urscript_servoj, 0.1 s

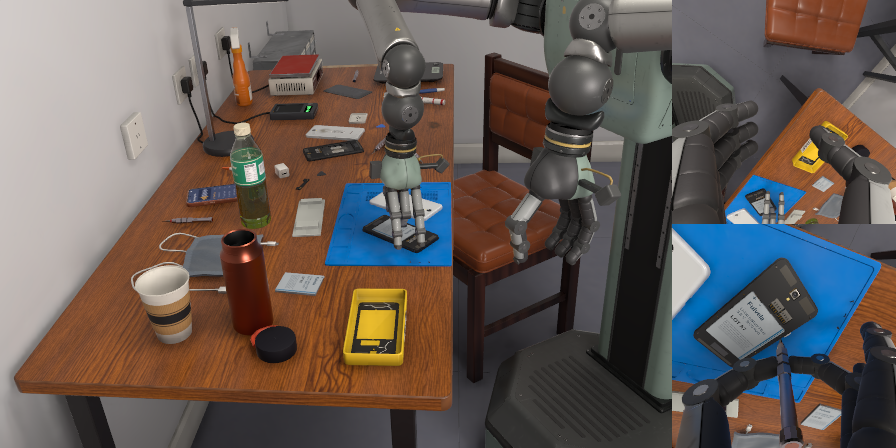R joints 103 31 -112 115 -72 -1 94, 478 -132 58, 9 -2 -100, 19 98 0, 5, tips 0 -13 129, 23 81 144, 0 10 131, -23 81 144. L joints 139 55 -126 125 -76 15 -26, 472 292 216, 18 0 -98, 98 -2 18, 52, tips 0 36 145, 23 -34 146, 0 -34 146, -23 -34 146. Torso joints 629. Base. Camera 1056 971 770, -33 -80 -49, -90 42 -8
servoj([1.7976, 0.5331, -1.9470, 2.0063, -1.2615, -0.0254, 1.6376]) # right
rq_move(245) # right
set_thumb([0.000, -0.013, 0.129]) # right
set_index([0.023, 0.081, 0.144]) # right
set_middle([0.000, 0.010, 0.131]) # right
set_ring([-0.023, 0.081, 0.144]) # right
servoj([2.4273, 0.9635, -2.2019, 2.1862, -1.3181, 0.2608, -0.4487]) # left
rq_move(149) # left
set_thumb([0.000, 0.036, 0.145]) # left
set_index([0.023, -0.034, 0.146]) # left
set_middle([0.000, -0.034, 0.146]) # left
set_ring([-0.023, -0.034, 0.146]) # left
set_torso([0.629])
set_base([0.000, 0.000, 0.0000])

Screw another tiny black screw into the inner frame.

servoj([1.8403, 0.4738, -2.0102, 1.9697, -1.2449, 0.0250, 2.1796]) # right
rq_move(255) # right
set_thumb([0.000, 0.009, 0.111]) # right
set_index([0.023, 0.082, 0.144]) # right
set_middle([0.000, -0.023, 0.099]) # right
set_ring([-0.023, 0.082, 0.144]) # right
set_middle([0.000, -0.034, 0.147]) # left
set_ring([-0.023, -0.034, 0.147]) # left
set_base([0.000, 0.000, 0.0001])
